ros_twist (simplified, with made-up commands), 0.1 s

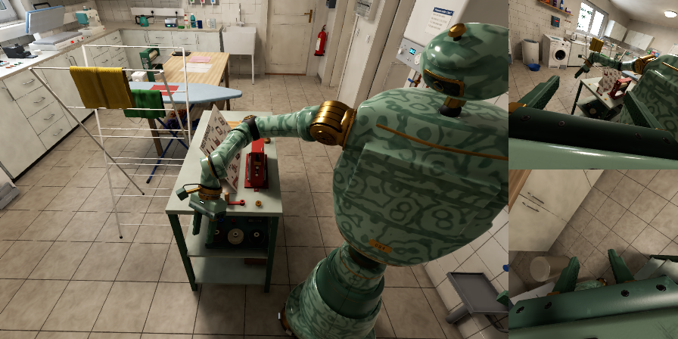R 389 -458 226, 50 10 -86, -11 -98 -18, 50. L 438 102 494, -21 -98 -7, -97 20 9, 110. Base. Camera 679 -114 834, -66 -39 -64, -52 85 2

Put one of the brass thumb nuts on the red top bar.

right_twist: {linear: {x: -0.156, y: -0.188, z: -0.094}, angular: {x: 0.17, y: 0.60, z: -0.83}}
right_gripper: {position: 0.050}
left_twist: {linear: {x: 0.000, y: 0.000, z: 0.000}, angular: {x: 0.00, y: 0.00, z: 0.00}}
left_gripper: {position: 0.110}
cmd_vel: {linear: {x: 0.000, y: 0.000}, angular: {z: 0.00}}
